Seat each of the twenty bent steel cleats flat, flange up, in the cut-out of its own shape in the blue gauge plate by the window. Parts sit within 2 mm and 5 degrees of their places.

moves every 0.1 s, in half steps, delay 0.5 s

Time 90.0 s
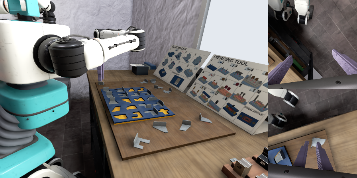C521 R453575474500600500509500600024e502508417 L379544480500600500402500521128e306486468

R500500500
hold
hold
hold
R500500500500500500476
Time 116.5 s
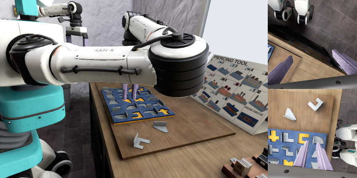C521 R500554379501600500403501475024e518508309 L416544480500600500415500553128e343486494

hold
hold
hold
B500500498
B500500491
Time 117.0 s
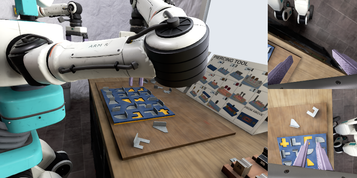C521 R505544376500600500401500489024e516505307 L416544480500600500415500553128e343486494

B500500480
R499500498 B500500469
L502500499 B500500460
R501500498500502500500 B500500451
B500500443
B500500437
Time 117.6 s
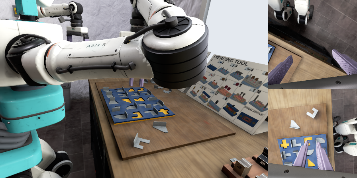C521 R505544373500600500400500492024e514505304 L419544480500600500417500555128e347486496

B500500432
L502500499 B500500427
B500500424
R499500498 B500500423
B500500423
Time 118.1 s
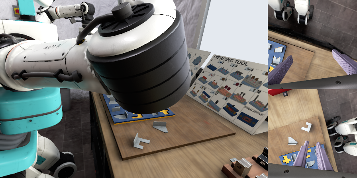C521 R502544351500600500401500513024e498505282 L440544473500600500429500571128e372486503

R498500501 B500500425
B500500428
B500500432
B500500437
L498500501 B500500444
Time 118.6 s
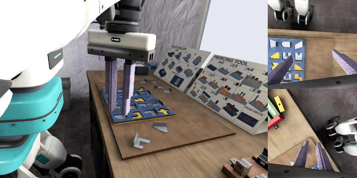C521 R491544321500600500409500541024e466505256 L467544457499600500453500588128e410486505

B500500452
B500500461
R502500501 B500500470
B500500480
L501500502 B500500491
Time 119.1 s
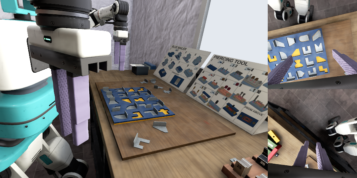C521 R474544300500600500422500563024e434505243 L485544436499600500477500597128e443486498

L499500502
hold
hold
hold
L503502505500496500460
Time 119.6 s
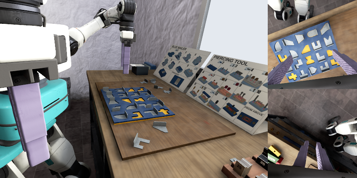C521 R466544292500600500429500571024e421505240 L491544427500600500487500599128e455486492

L508506516500488500460e501520510
L519516541500472500460e495540522
L532526566500452500500
L542536590500436500460
L550542605500424500460
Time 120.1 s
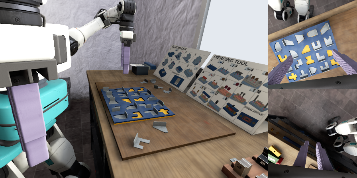C521 R466544292500600500429500571024e421505240 L491544428500600500485500599128e455486493

L554546612500418500460
L555548614502418499460
L555546614502418499460
L557546615501418498476
L557546615503418497500
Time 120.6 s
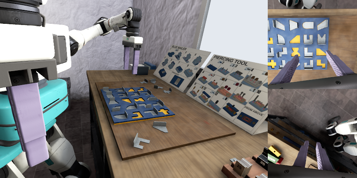C521 R466544292500600500429500571024e421505240 L500552448499600499440500580088e450501501

L557544613504418499500
L555536608502422499500
L551530598501428498500e527502491
L538524575503446497500e525504491
L527520549503466497500e514494492
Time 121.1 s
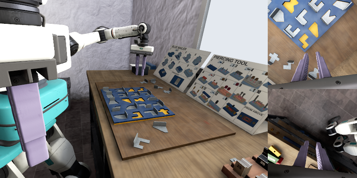C521 R466544292500600500429500571024e421505240 L515565480499600499401499513024e446511504

L516514523501482498500e511498495
L508510506e499502498
L502506501
hold
hold
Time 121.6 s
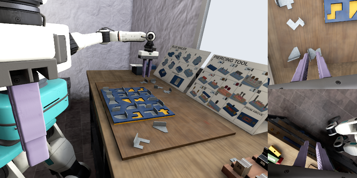C521 R466544292500600500429500571024e421505240 L527574503499600499410499456024e452510502

hold
L500512500
L499524498
L499526498
L500522500
L500512500
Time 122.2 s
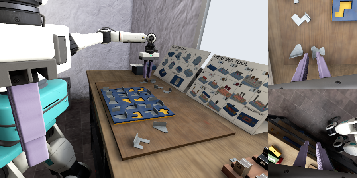C521 R466544292500600500429500571024e421506240 L527575504500600500411500454024e453510502

hold
hold
L500500500500500500476
hold
hold
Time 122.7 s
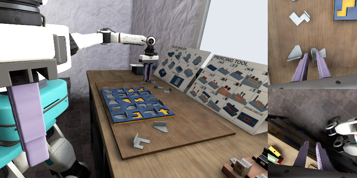C521 R466544292500600500429500571024e421506240 L527581504500600500411499454024e452512502

hold
hold
hold
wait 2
L500492500
L500480500
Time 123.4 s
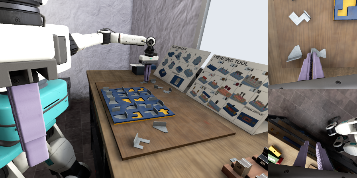C521 R466544292500600500429500571024e421506240 L527581504500600500411500454002e452512502

L500462500
L498452494
L496462478
L495478458500502500500
L491492428500504500500
L488498400500506500500
L486500382500506500500
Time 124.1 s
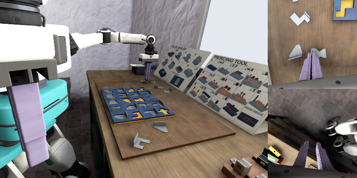C521 R466544292500600500429500571024e421506240 L527575503500600499411500454002e452510502

L484500374500506500500
L483500372498506501500
L485500370498506501500e537472476
L485500370498506501500e545466467
L485500372498506501500e548468463
